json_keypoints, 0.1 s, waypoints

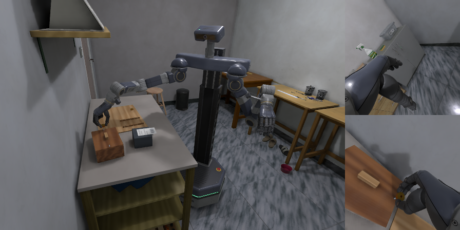R 660 -434 122, -1 -1 -100, 82 -57 0, 16, tips 16 29 124, 24 59 126, 6 61 125, -10 43 56, -22 41 51. L 341 419 172, 20 4 -98, -96 -17 -20, 96, tips 15 12 123, 21 -106 124, 4 -106 125, -13 -107 122, -28 -104 102. Base. Camera 1359 373 680, -81 -39 -44, -45 89 3
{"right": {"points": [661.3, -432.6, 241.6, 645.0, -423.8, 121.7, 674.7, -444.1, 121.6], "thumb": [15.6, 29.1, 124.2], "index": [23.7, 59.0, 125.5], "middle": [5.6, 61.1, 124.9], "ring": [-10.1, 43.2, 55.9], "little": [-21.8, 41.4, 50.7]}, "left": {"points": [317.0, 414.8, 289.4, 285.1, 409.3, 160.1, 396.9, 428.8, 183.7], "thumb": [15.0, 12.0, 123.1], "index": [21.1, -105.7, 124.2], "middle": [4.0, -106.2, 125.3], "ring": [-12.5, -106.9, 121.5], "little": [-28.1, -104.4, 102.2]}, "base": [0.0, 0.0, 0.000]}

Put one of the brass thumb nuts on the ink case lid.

{"right": {"points": [663.2, -429.6, 230.3, 650.3, -426.5, 110.6, 668.5, -439.0, 110.3], "thumb": [15.8, 40.6, 121.0], "index": [22.6, 53.6, 123.1], "middle": [6.0, 55.3, 122.4], "ring": [-10.0, 42.7, 56.0], "little": [-21.2, 41.0, 51.6]}, "left": {"points": [316.9, 414.0, 289.8, 285.0, 408.5, 160.5, 396.9, 428.0, 184.1]}, "base": [-0.2, -0.5, 0.000]}
